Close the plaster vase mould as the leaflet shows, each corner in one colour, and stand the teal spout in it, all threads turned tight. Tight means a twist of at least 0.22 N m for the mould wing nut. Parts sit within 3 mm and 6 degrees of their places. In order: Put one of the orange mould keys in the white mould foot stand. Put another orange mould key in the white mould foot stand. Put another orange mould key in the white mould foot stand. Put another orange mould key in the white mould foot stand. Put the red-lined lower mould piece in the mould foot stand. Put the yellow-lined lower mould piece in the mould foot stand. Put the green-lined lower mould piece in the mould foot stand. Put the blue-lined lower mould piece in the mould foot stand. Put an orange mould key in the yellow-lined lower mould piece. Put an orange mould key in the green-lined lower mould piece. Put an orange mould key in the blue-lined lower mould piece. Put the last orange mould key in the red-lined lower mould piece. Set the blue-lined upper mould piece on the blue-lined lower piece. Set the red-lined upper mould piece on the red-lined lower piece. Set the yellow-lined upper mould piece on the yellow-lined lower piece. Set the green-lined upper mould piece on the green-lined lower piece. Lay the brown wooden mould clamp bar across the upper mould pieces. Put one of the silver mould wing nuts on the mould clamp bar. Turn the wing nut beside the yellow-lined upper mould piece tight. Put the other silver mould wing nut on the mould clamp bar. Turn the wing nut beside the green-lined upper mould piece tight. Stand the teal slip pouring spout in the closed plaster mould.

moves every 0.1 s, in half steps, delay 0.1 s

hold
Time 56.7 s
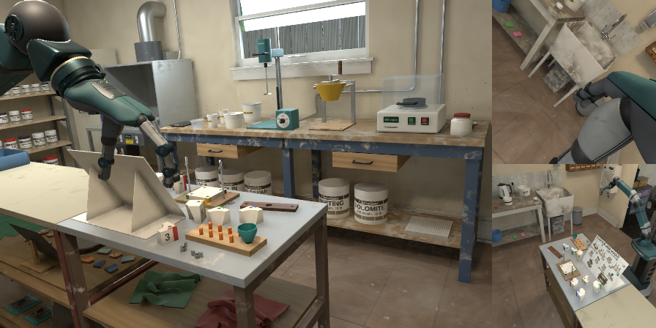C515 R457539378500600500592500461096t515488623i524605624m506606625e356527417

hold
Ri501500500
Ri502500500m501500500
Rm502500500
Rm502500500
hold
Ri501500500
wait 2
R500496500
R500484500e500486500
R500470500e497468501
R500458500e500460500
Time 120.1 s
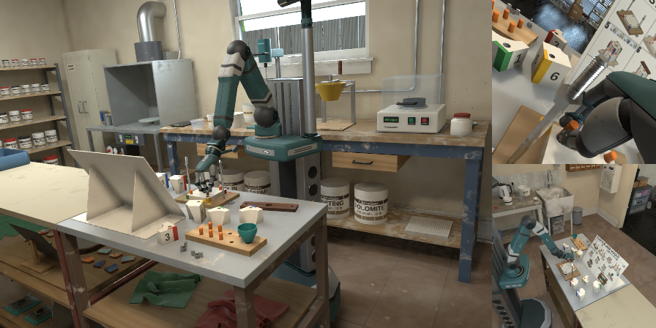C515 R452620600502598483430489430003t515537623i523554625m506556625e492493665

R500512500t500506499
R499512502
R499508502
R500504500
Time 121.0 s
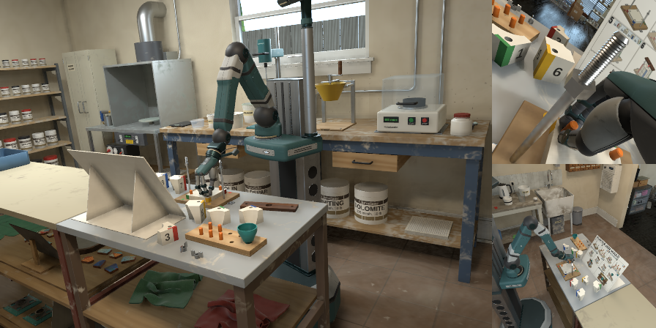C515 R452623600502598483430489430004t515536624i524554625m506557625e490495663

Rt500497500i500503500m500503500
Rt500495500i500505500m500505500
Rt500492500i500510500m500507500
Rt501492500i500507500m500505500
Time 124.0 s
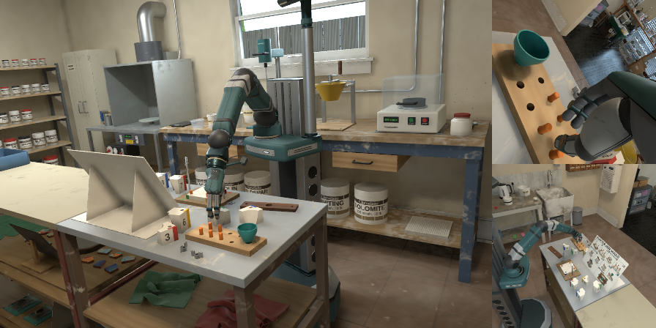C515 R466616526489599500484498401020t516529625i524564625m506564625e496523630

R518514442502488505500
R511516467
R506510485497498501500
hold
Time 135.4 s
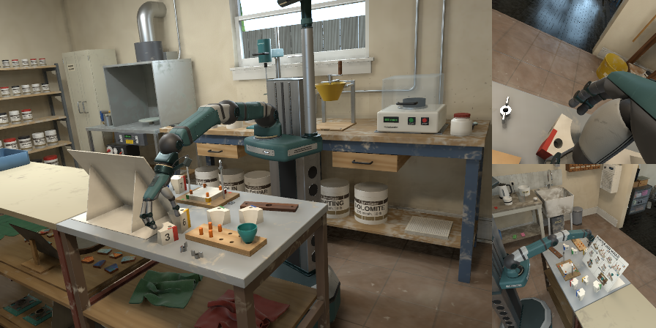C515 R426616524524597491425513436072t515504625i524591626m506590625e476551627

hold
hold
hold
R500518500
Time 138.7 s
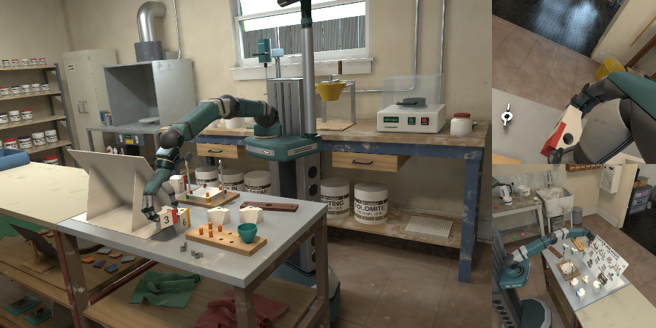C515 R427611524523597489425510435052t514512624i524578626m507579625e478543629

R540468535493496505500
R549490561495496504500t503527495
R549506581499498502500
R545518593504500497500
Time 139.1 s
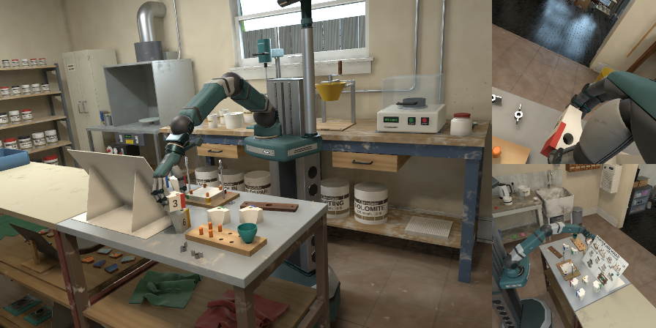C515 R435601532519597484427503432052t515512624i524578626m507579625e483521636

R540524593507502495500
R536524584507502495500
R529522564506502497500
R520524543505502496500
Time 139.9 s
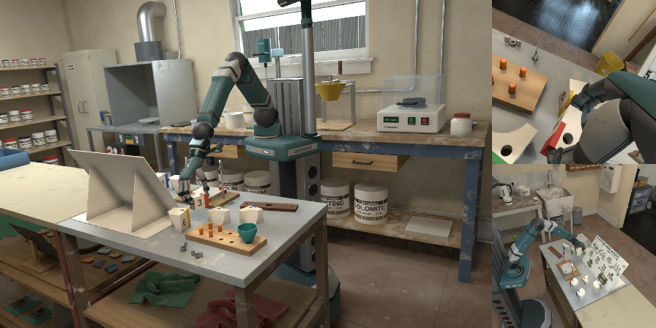C515 R449614561522597488425509434052t515512624i524578626m507579625e489505648

R505546521
R501530510
R500514504
hold
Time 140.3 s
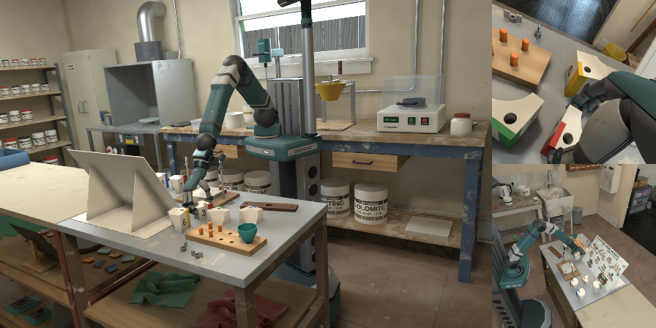C515 R450625566524597490424512436052t515512624i524578626m507579625e487508646

hold
hold
Rt502521497i499489498m499490497
Rt501507500i500496500m500496500
Rt500499500i500501500m500501500
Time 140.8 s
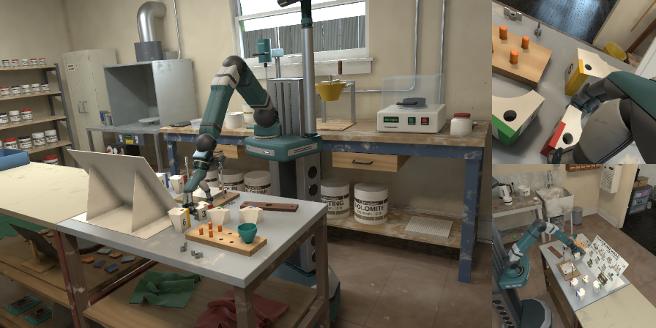C515 R450625566524597490424512436053t515511624i524578626m507579625e487508646

Rt500497500i500503500m500503500
Rt500496500i500505500m500505500
Rt500491500i500512500m500511500
Rt500494500i500510500m500509500
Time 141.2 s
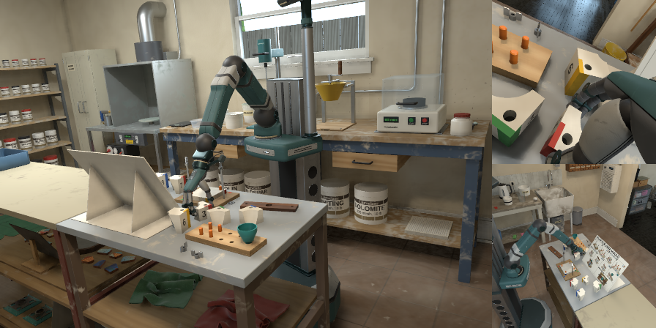C515 R450625566524597490424512436061t515507625i524583626m507583626e487508646

Rt500497500i500505500m500505500
Rt500501500
hold
R502496501
R502482501
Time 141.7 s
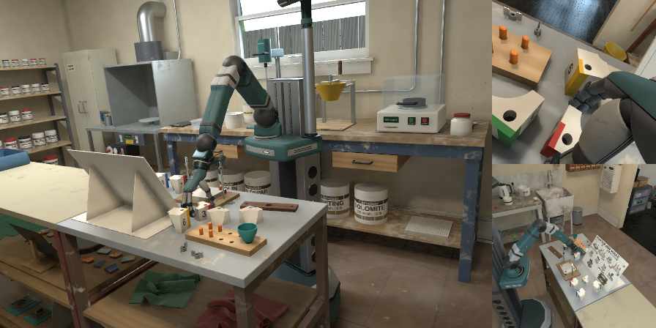C515 R450625566524597490424512436073t515503625i524590626m507591626e487508646

R502466501500498500500
R501458503
R501460503502498501500
R502474501
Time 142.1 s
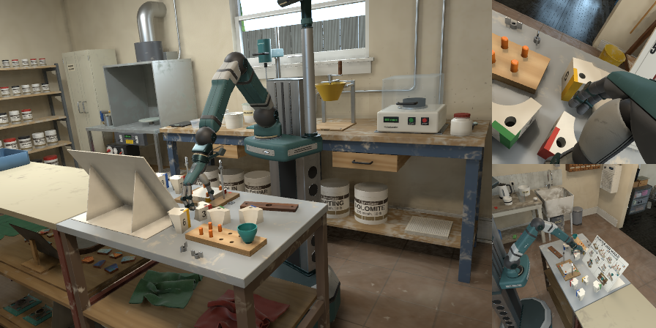C515 R450618566524597490425512435072t515503625i524590626m507591626e488505649

hold
hold
hold
R500518500
R500538500
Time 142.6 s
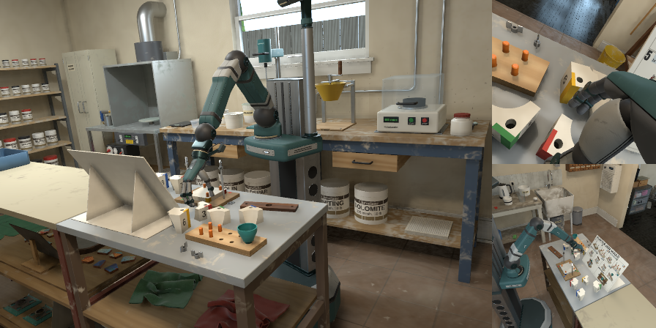C515 R450616566524597491425512435072t515503625i524590626m507591626e489504650

R498546499
R498540499
R499522502498502499500
hold
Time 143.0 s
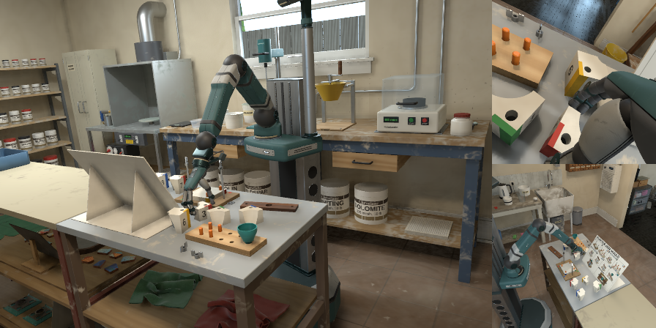C515 R450625566524597491425512435072t515503625i524590626m507591626e487508646

R502500501500500500500
Rt500504500i500498500m499495500
R500500500
Rt500504500i500498500m500495500
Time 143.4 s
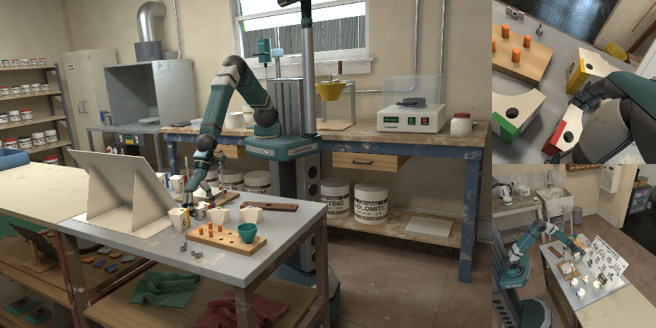C515 R450625566524597491425512435071t515504625i524590626m507590626e487508646

Rt500504500i500497500m500495500
Rm500495500
Rt500504500i500497500m500495500
Rt500504500i500497500m500500499
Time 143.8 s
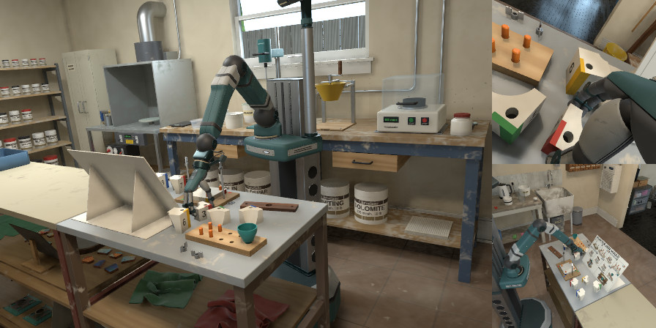C515 R450625566524597491425512435061t515509625i524587626m506583626e487508646

Rt500504500i500497500
Rt500499500i500497500
Ri500496499
Ri500496500
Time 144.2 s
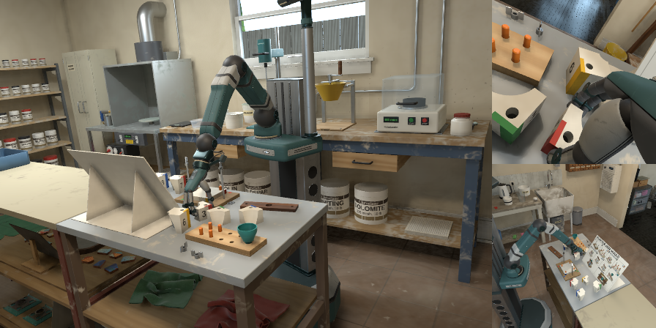C515 R450625566524597491425512435057t516511625i524583626m506583625e487508646

Rt500501500i499500500
Rt500505500i499499500m500498500
Rt500506499
Rt500506500i500498500m500498500
Ri500497500m500497500
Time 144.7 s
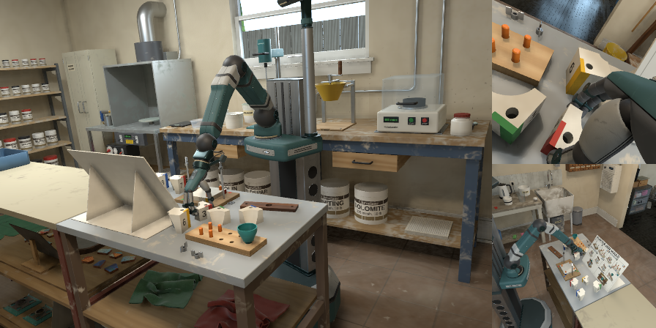C515 R450625566524597491425512435055t515511624i523582626m506582625e487508646

Rt500505500
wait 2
R501500498504492505500
R503500499509480509500
R505500498511470513500
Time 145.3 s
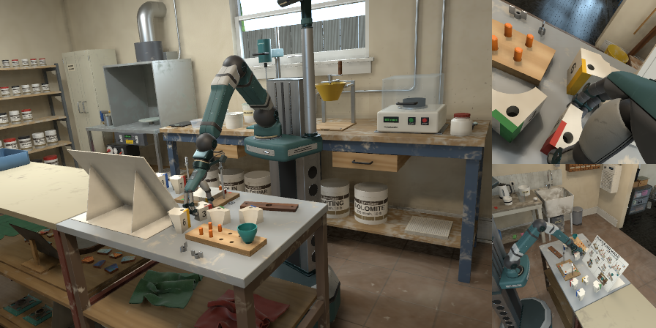C515 R450625566522597494428512432055t515512625i524581626m506582625e487508646

R507500499514462517500
R507500499514460517500
R505500498512464516500
R504500500509474512500
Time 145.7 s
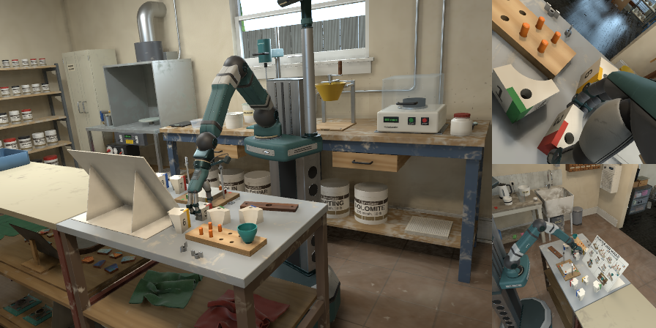C515 R451625566511599506445512417055t515512625i524581626m506582625e488509645

R502500501505484507500
R502500501503492504500
hold
hold
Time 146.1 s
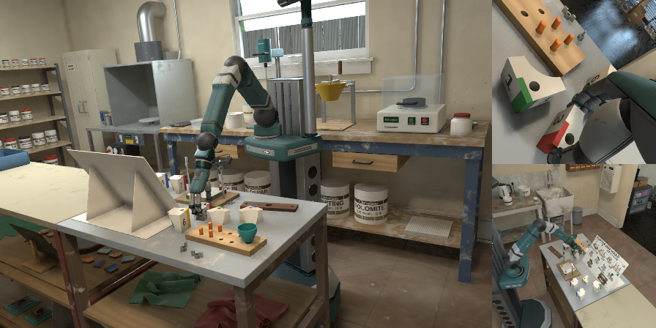C515 R451625567504599512456512411055t515512625i524581626m506582625e488509645

Rt500508499i500495499m500496499
Rt501516498i499491499m500493499
Rt501525495i499487498m500488497
R500498500t502527495i499486498m500488497
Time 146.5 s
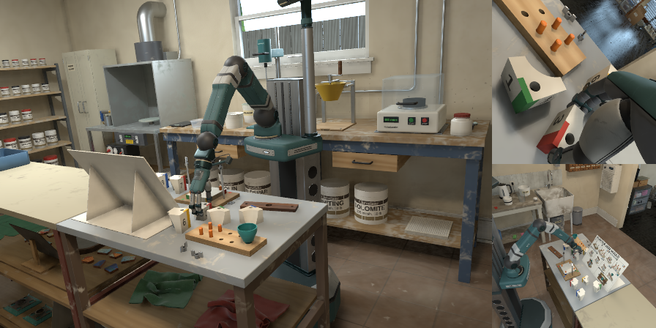C515 R451625567504599512456512411053t515513624i524581625m506581625e488509645

R501486503t502527495i499485498m500486497
R499470511
R499456536500502500500
R499446561500506500500m499487497
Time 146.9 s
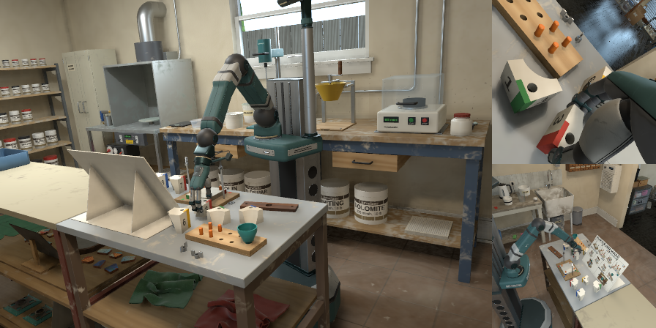C515 R451621569504599512456512411052t515513624i524580625m507580625e489507646

R500444580500508500500
R499448589503508499500
R501458594503508499500
R502468592503508499500
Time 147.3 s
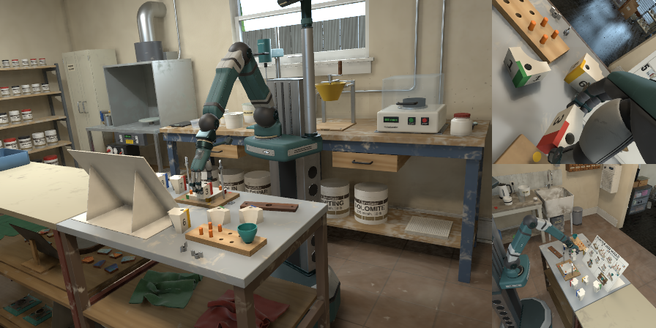C515 R452610586504599512451512414052t515513624i524580625m506580625e493495660

R510480581503506499500
R519492570503504499500
R531504572500502500500
R539512574500502500500
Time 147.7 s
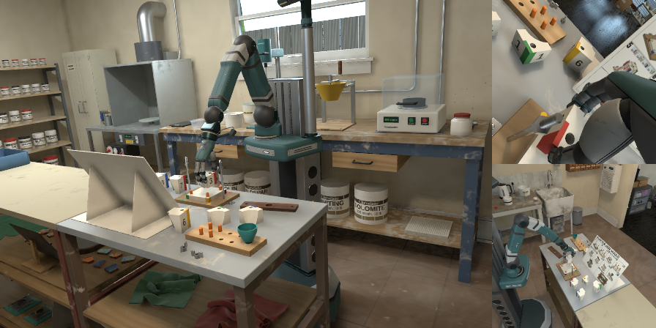C515 R454607601505599512448513416052t515513624i524580625m506580625e499488673

R534518559
R519522536500500500500
R507516515
hold
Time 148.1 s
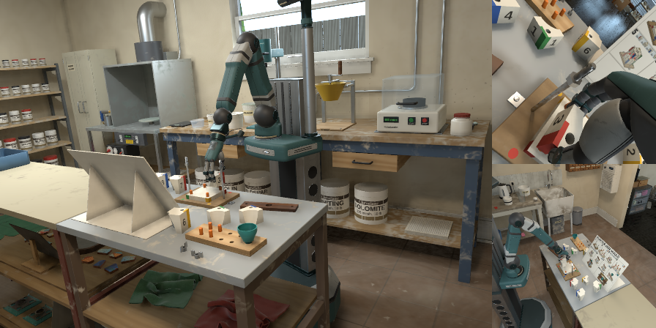C515 R461611614504599511447512416052t515513624i524580625m506580625e502485679

hold
hold
R500504500500502500500
R499510502
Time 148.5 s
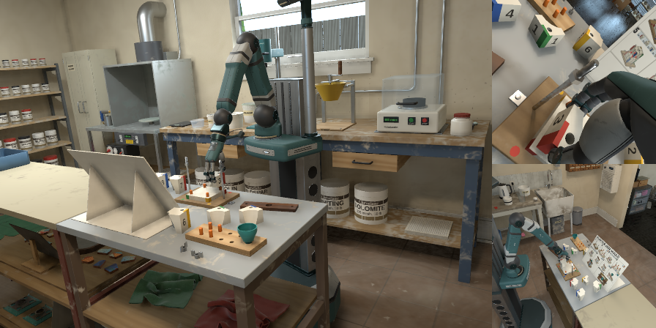C515 R461611614504599511447512416052t515513624i524580625m506580625e502485678

R499514502500502500500
R499514502
R500514500
R500514500
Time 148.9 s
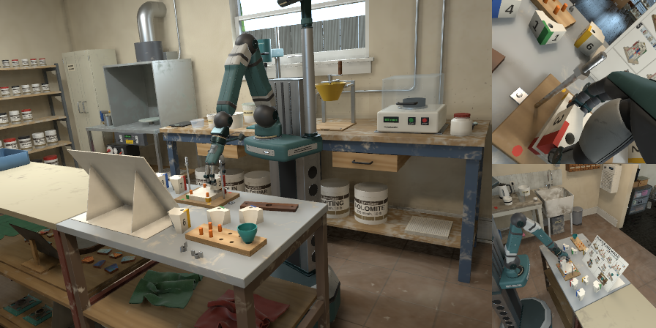C515 R461614614505599511446512417052t515513624i524580625m506580625e501486676

R500514500
R499512502
R499508502
hold
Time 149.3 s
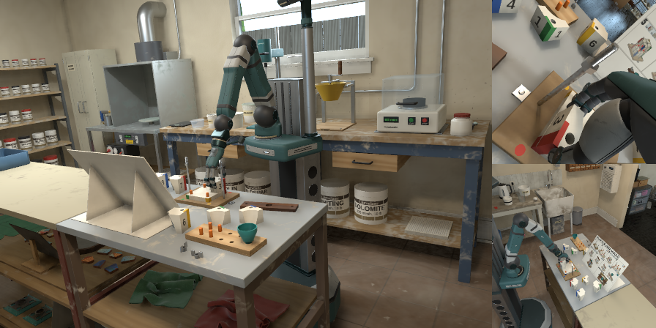C515 R461617614505599511446512417052t515513624i524580625m506580625e499487674

hold
R500502500500500500500t501514499i499493500m500493499
Rt501500500i500499500m500499500
R500500500t500498500i500502500m500502500
Rt500496500i500504500m500504500
Rt500492500i500509500m500509500
Ri500507500m500507500
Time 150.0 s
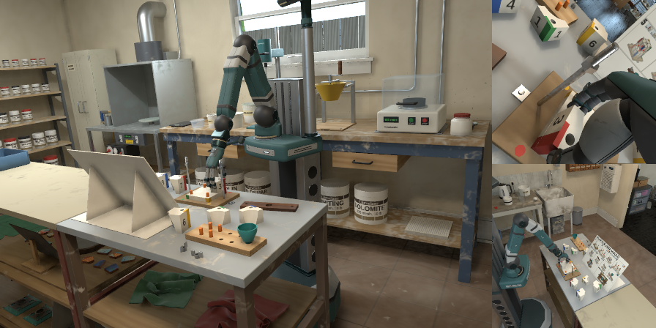C515 R461617614505599511446512417057t515510624i524582625m506582625e499488674

Rt500497500i500504500m500504500
hold
hold
Ri500499500
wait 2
R500488500
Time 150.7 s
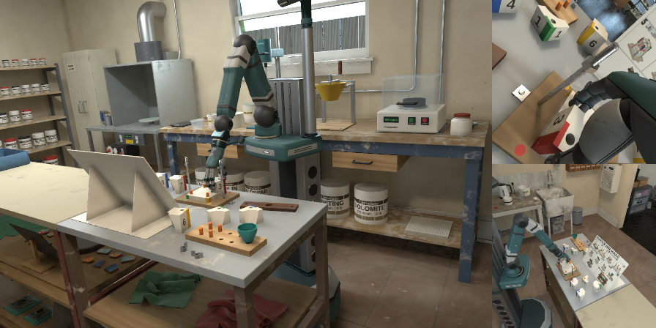C515 R461617614505599511446512417069t515504625i524589625m506589625e499488674

R500466500
R497458501502498501500
R491466500504494502500
R474480493512482507500t500502500i500499500m500499500
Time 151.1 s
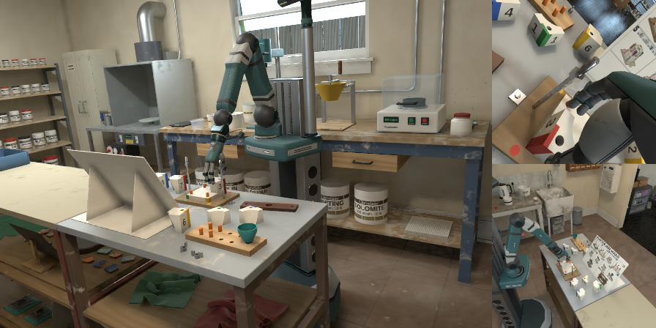C515 R461612614504599511446512416069t515504625i524589625m506589625e502486678

R450494487524464511500t500507500i500497500m500497500
R433504484531450515500t500503500i500498500m500498500
R423508483534442514500t500510500i500494500m500494500
R419510485533440511500t500501500i500499500m500499500
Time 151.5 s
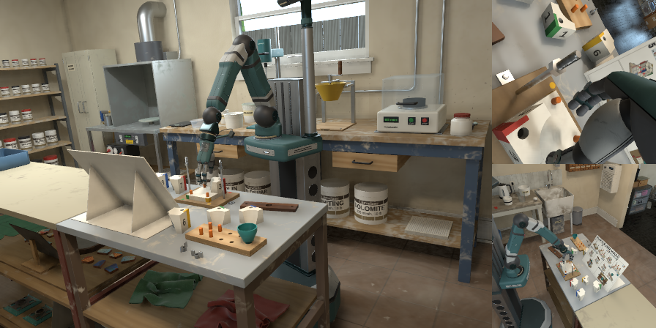C515 R449610612490595529472525407063t515509625i524586625m506587625e498488675

R416510486531436510500t500507500i500496500m500496500
R419510490529434509500t500498500i500499500m500499500
R421508498528434506500
R424506509526434503500t500498500i500499500m500498500
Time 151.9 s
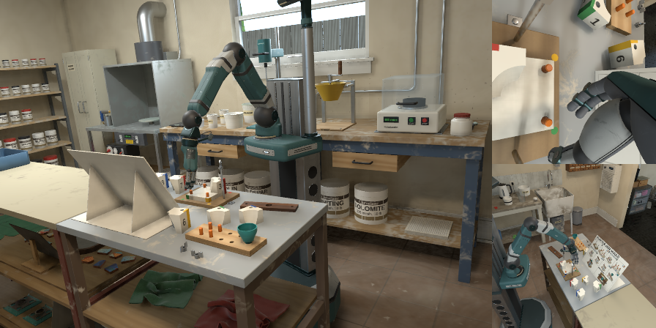C515 R431611609466585540514546413055t515513625i524583625m506583625e487495665

R429504518525434500500
R432502529523432499500t500502500m500499500
R436500538520432497500t500510499i500495500m500496499
R435498540519432494500t500502500i500498500m500498500
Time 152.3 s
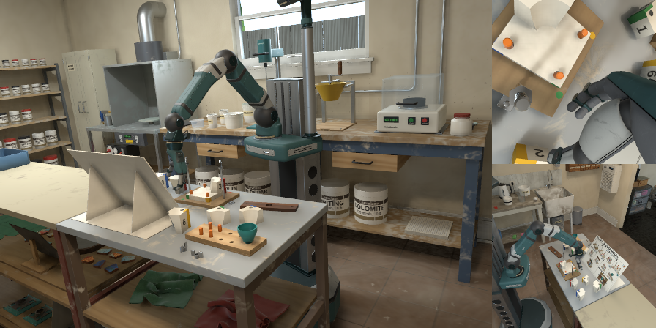C515 R415612614447578533553560440054t515513625i524582625m506582625e478502661

R434496537516432491500t500511498i500494499m500493499
R441500529514442492500t500498500i500499500m500499500
R455510519508458493500
R475514509505476496500m500502501
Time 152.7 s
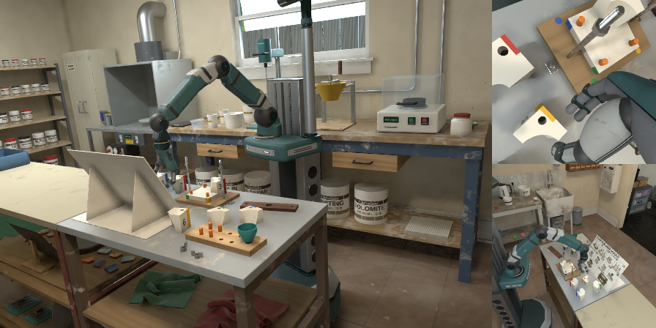C515 R401612620441579515576561478043t515519624i524577625m506577625e470507662

R489508503501490498500
R497500501500498500500
R500498500
hold
